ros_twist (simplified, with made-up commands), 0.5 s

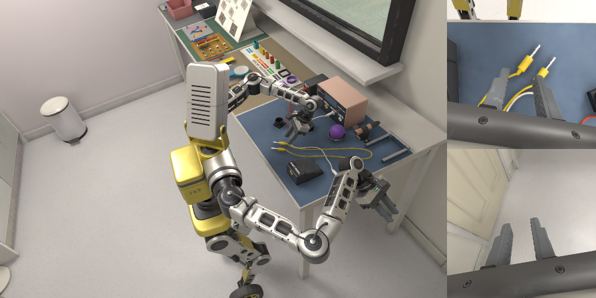R 523 -418 190, 37 -66 -65, -87 -49 0, 27. L 407 128 85, -51 8 -86, 14 99 0, 34. Base. Camera 15 -810 1153, 6 68 -73, 95 -27 -18

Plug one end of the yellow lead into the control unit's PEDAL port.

right_twist: {linear: {x: 0.000, y: 0.000, z: 0.000}, angular: {x: 0.00, y: 0.00, z: 0.00}}
right_gripper: {position: 0.026}
left_twist: {linear: {x: -0.022, y: -0.002, z: -0.013}, angular: {x: -0.01, y: -0.06, z: -0.70}}
left_gripper: {position: 0.034}
cmd_vel: {linear: {x: 0.000, y: 0.000}, angular: {z: 0.000}}
